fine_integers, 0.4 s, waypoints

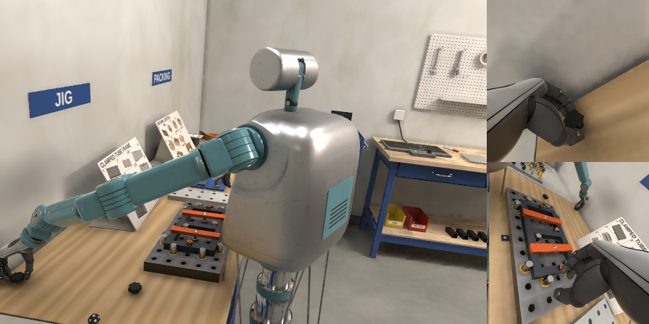R 381 -220 168, 0 0 -100, 34 94 0, 27, tips 15 26 124, 24 68 125, 6 68 125. L 548 570 24, 0 0 -100, -70 -71 0, 35, tips 15 -20 125, 24 -69 126, 6 -69 126. Base. Camera -491 939 733, 56 -77 -30, -79 -60 10
38146,-22009,16812,-5438,-30927,-15,2731,1490,2560,12414,2378,6759,12480,599,6822,12510,54784,57028,2445,29036,-11976,11,3456,1519,-1972,12504,2421,-6939,12586,636,-6917,12623,0,0,0

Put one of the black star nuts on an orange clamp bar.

38185,-22001,16891,-5438,-30926,-14,2724,1512,2626,12415,2375,6765,12478,595,6771,12507,54747,56748,3045,29033,-11976,10,1832,1619,-3372,12204,2287,-6430,12460,636,-6517,12423,-17,-16,3
